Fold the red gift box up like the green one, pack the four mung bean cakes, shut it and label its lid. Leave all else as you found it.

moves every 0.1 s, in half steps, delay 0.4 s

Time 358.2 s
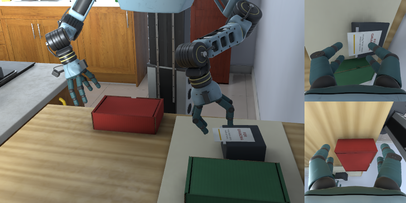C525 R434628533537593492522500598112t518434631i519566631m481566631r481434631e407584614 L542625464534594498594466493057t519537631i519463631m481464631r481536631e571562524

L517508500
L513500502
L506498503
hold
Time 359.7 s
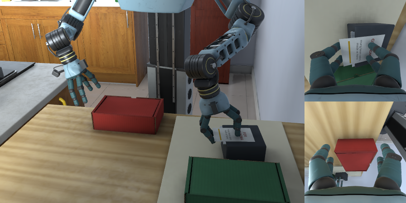C525 R435628533537593492522500598112t518434631i519566631m481566631r481434631e408584614 L548632464534594497594466493057t519537631i519463631m481464631r481536631e574564526

L501484504t500495500i500505500m500505500r500495500
L501484504t500495500i500505500m500505500r500495500
L503484503t500495500i500505500m500505500r500495500
L504484502t500495500i500505500m500506499r500494499
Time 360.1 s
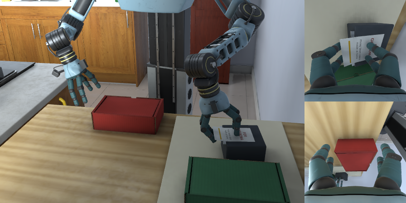C525 R434628533537593492522500598112t518434631i519566631m481566631r481434631e407584614 L548631464534594497594466493050t519533631i519467631m481467631r481533631e574564526

L504484502t500495500i500505500m500506499r500494499
L503486503t500495500i500505500m500505500r500495500
Lt500496500i500505500m500505500r500495500
L497494503t500496500i500505500m500504500r500496500
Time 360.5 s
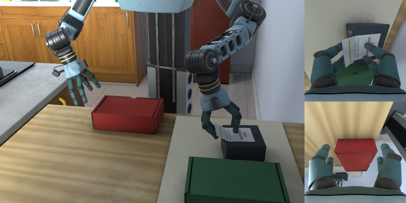C525 R435628533537593492522500598112t518434631i519566631m481566631r481434631e407584614 L548629464534594497594466493039t519527631i519472631m481472631r481528631e575563526

L494498503t500496500i500505500m500505500r500495500
L494500503t500496500i500505500m500505500r500495500
L494502503t500496500i500505500
L494500503t500496500i500504500m500505500r500495500
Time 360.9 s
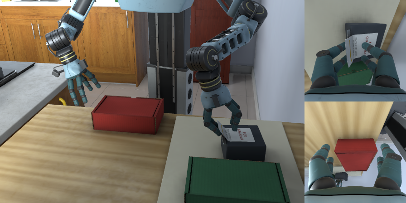C525 R435628533537593492522500598112t518434631i519566631m481566631r481434631e408584614 L549627464534594497594466493028t519522631i519477631m481478631r481522631e576562526

L493500504t500496500i500505500m500505500r500495500
L493500504t500496500i500504500
L493502504t500496500i500504500m500505500r500495500
L493502504t500496500i500505500m500505500r500495500
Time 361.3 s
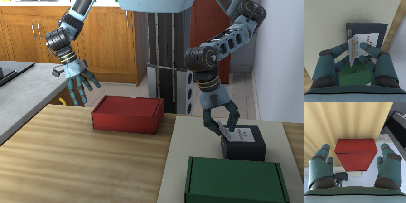C525 R434628533537593492522500598112t518434631i519566631m481566631r481434631e408584614 L548627464534594497594466493018t519517631i519483631m481483631r481517631e575563526

L493500504t500496500
L493500504t500496500i500505500m500505500r500495500
Lt500496500i500505500m500505500r500495500
Lt500496500i500505500m500505500r500495500
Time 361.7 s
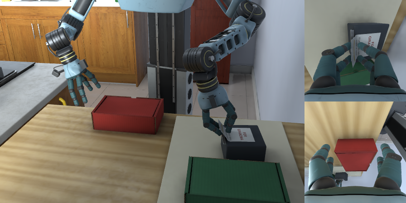C525 R434628533537593492522500598112t518434631i519566631m481566631r481434631e407584614 L547627464534594497594466493009t519512631i519487631m481488631r481512631e574563526

Lt500499499i500501499m500502499r500498499
Lt500497498i500506497m500506497r500493497
Lt500494496i500510494m500511494r500489494
Lt500493496i500512494m500512493r500487493
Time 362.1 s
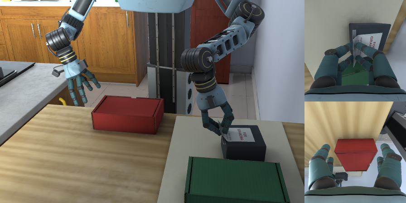C525 R434628533537593492522500598112t518434631i519566631m481566631r481434631e407584614 L546628464534594497594466493000t519508631i519492631m481492631r481508631e574563526

Lt500493497i500511495m500511494
Lt500494498r500488494
L497496503
L499484501
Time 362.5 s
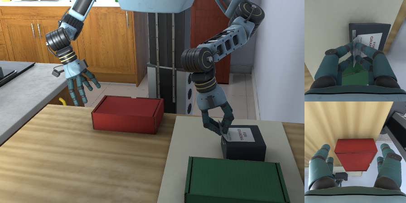C525 R435628533537593492522500598112t518434631i519566631m481566631r481434631e407584614 L546628464534594497594466493000t519507630i519493630m481494631r481507631e574563526

L501470501
L506456503
L510446502
L514438500
